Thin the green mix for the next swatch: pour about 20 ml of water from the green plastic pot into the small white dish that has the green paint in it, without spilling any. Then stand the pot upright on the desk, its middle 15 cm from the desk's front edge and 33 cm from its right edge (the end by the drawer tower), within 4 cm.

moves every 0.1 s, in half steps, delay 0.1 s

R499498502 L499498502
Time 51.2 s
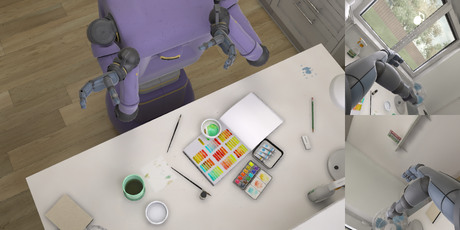C565 R460746375514491401401499486083t517489604i526592607m507592607e472823406 L548745419439490422421503561083t517511604i526408607m507408607e605806465

R499492504e505500505 L499492504e486512498
R498478506e512488516 L498480506e454524494
R496464507498500499500e514476524 L496464507498500499500e435524497
R496452507e514466526 L497452505e427510502
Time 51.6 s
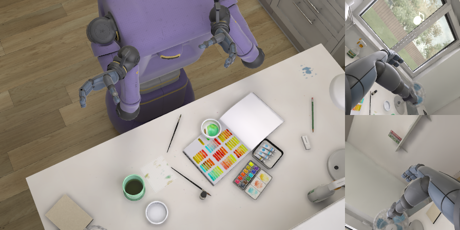C565 R460741375514490401401499486083t517489604i526592607m507592607e474820409 L547741420438490422421504562083t517511604i526408607m507408607e596809464

R498444506e513454522 L499444504e428494500
R499450502e509458523 L501450502e442488508
R499454502e502462523 L501456502e453484513
R499458502e500466523 L499460502e459482516
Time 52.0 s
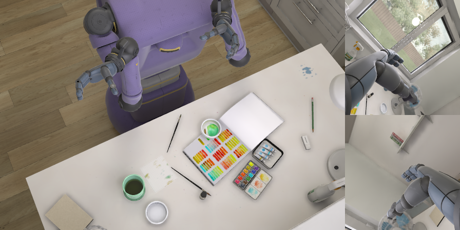C565 R459731376514490401401499486083t517489604i526592607m507592607e476810413 L547730420438490422421504562083t517511604i526408607m507408607e583805465

R499458502e501464521 L499458502e457480514
R500460500e501466521 L500460500e459478514
R502458501e503464521 L502460501e457476514
R502458501e503464521 L502460501e451476512
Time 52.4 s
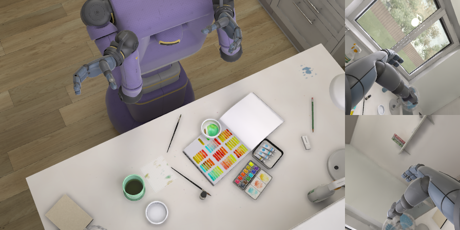C565 R459722375514490401401499486083t517489604i526592607m507592607e477802418 L547722420438490422421504562083t517511604i526408607m507408607e573800467

R500462500e502468523 L502464501e447478513
R500474500e499478527 L501474498502498501500e445486521
R502488501502500501500e502490523 L501488498e448496516
R502496501 Le469504506
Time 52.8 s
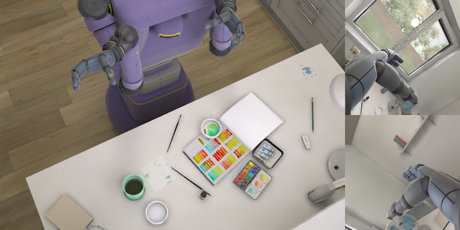C565 R460717375514491401401499486083t517489604i526592607m507592607e477796423 L548716420439490422421504561083t517511604i526408607m507408607e562797471

hold
R499496502
hold
L498496506
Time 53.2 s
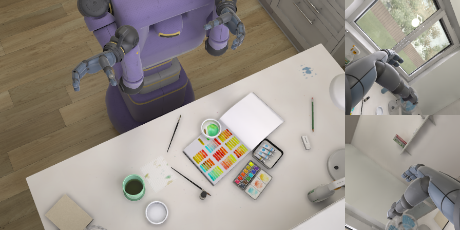C565 R460717375514491401401499486083t517489604i526592607m507592607e477796423 L548716419439490421421503561083t517511604i526408607m507408607e561797470

Rt500497499i500503499m500503499
Rt500490495i500510494m500510494
Rt499485491i500517489m500517489
Rt498484489i500517488m500517488
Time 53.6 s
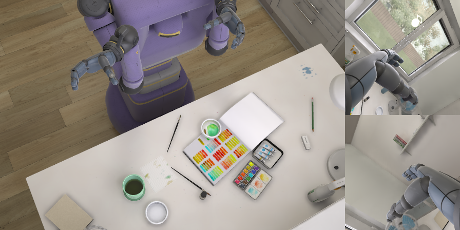C565 R460717375514491401401499486083t516480600i526601601m507601601e477796423 L548716419439490421421503561083t517511604i526408607m507408607e561797471

Rt500489490i500512491m500512491
hold
hold
hold
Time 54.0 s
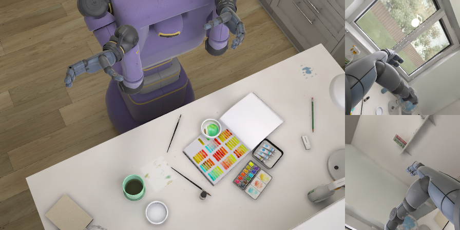C565 R460717375514491401401499486083t517469590i526613592m507613592e477796423 L548716419439490421421503561083t517511604i526408607m507408607e561797471

hold
R499496502498500499500
R495494503496502499500
R491492504492506498500
R486490505488510499500
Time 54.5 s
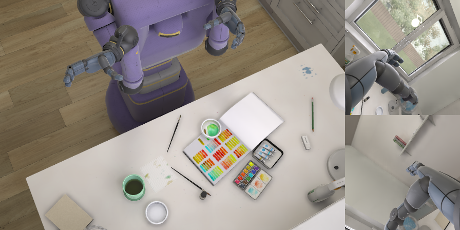C565 R459716375511488401401500488083t517469590i526613592m507613592e477797423 L548716419439490421421503561083t517511604i526408607m507408607e561797471

R484486504484512498500e491510502
R482482506480514499500e491512504
R480480507475516500500e485514502
R479476511471518501500e481516503
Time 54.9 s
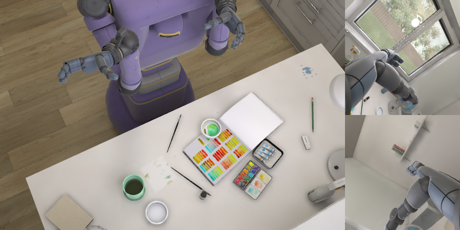C565 R455713375501473404400500499083t517469590i526613592m507613592e474799423 L548716419439490421421503561083t517511604i526408607m507408607e561797470

R482474512468516504500e476518504
R490472516464514509500e474520506
R495470517459514514500e472522505
R506470518458510518500e470522505
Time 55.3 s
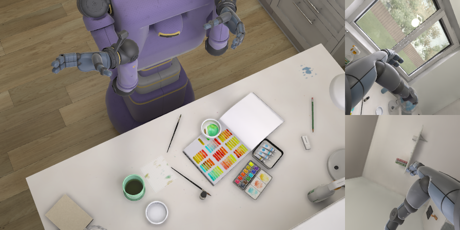C565 R452707378493449414401495511083t517469590i526613592m507613592e469803424 L548716420439490421421503561083t517511604i526408607m507408607e561797470

R518472517459504524500e467522506
R531476516459500531500e465522507
R546482514460494535500e463522509
R560490507464486542500e460522510
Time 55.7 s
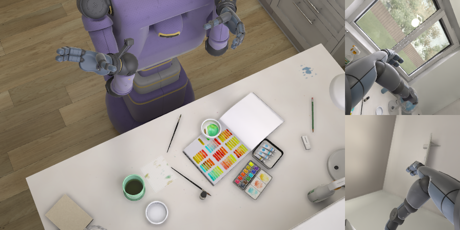C565 R459701382507425434404478515083t517469590i526613592m507613592e461808426 L548716419439490421421503561083t517511604i526408607m507408607e561797470

R571502498473480549500e458520512
R580518488481476551500e456520511
R588534479490472555500e454518511
R592554470501466558500e453518513
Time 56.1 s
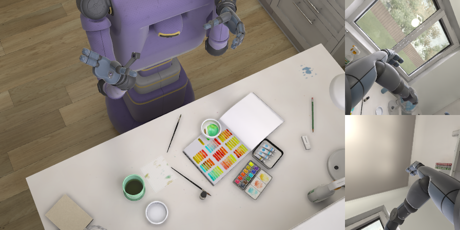C565 R477706379547427451417444504083t517469590i526613592m507613592e452813428 L548716419439490421421503561083t517511604i526408607m507408607e561797470

R589572461514464557500e453516515
R581592451525466556500e453514515
R572610446536468553500
R559624441545472549500e453510515
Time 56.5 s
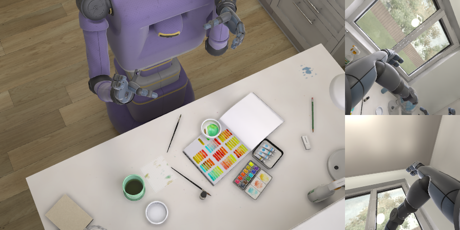C565 R496727369582462458449418474083t517469590i526613592m507613592e443816432 L548716419439490421421503561083t517511604i526408607m507408607e561797470

R542636441552478545500e453508513
R524644440559486542500e457506514
R504648443565494537500e461506515
R486648449566500532500e461504515
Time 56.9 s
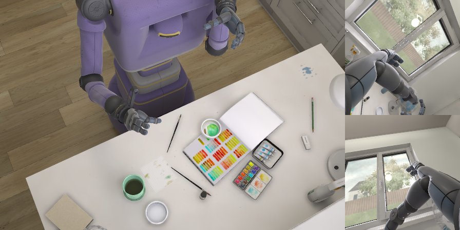C565 R502760356592508462480427435083t517469590i526613592m507613592e433818436 L548716419439490421421503561083t517511604i526408607m507408607e561797470

R470646455566508525500e463502513
R457640460562516522500e467500514
R446630467559522519500e470500513
R440618476554526516500e473498509
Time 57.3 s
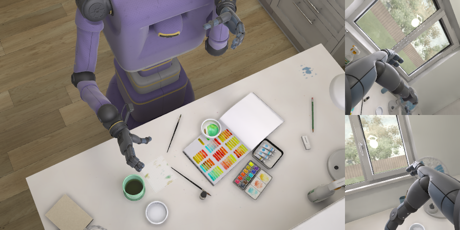C565 R493793347584541465481461410083t517469590i526613592m507613592e425818439 L548716419439490421421503561083t517511604i526408607m507408607e561797470

R434606483548528515500e475498510
R433592489540528513500e477498509
R434578493534530511500e480498507
R439566497529528509500e484498504
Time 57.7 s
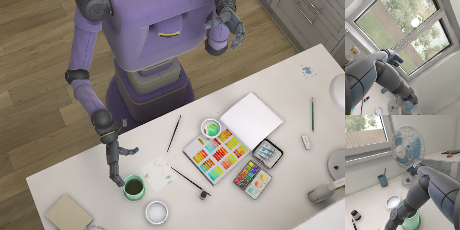C565 R480813344573559464466486407083t517469590i526613592m507613592e421818441 L548716419439490421421503561083t517511604i526408607m507408607e561797470

R446550500523524508500e487498503
R454540502519522507500e489498501
R464528503513518505500e494498500
R475518502509512504500e498498501
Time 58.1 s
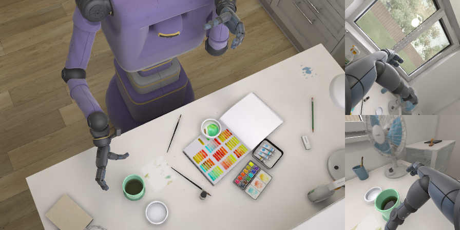C565 R467825343562569462449499414083t517469590i526613592m507613592e416818443 L548716419439490421421503561083t517511604i526408607m507408607e561797470

R487508503e500498500
R495500503502502501500e501498498
hold
R501496502
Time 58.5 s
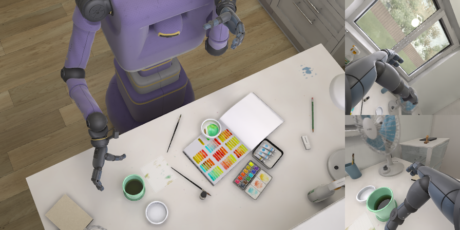C565 R465827343560571462446500416083t517469590i526613592m507613592e416818443 L548716419439490421421503561083t517511604i526408607m507408607e561797471

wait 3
R501494504
R503492505
hold
hold
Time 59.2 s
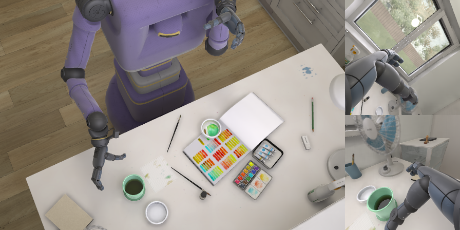C565 R465826343560571462446500416083t517469590i526613592m507613592e416818443 L548716419439490421421503561083t517511604i526408607m507408607e561797470

R506502502t500501501i500497502m500497502
R513508499t500507507i500487509m500487509
R524518494t500511509i500487509m500487509
R536528491i500492506m500492506
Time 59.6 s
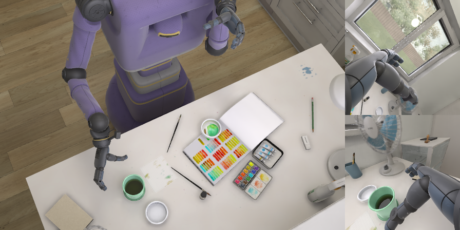C565 R468829342560571462446500416083t516475596i526603599m507603599e419818442 L548716419439490421421503561083t517511604i526408607m507408607e561797470

R544536489t500507504i500496503m500496503
R549540488t500502502i500500501m500501500
R542536488t500499499i500493503m500496502
R532528490t500494497i500499501m500499501
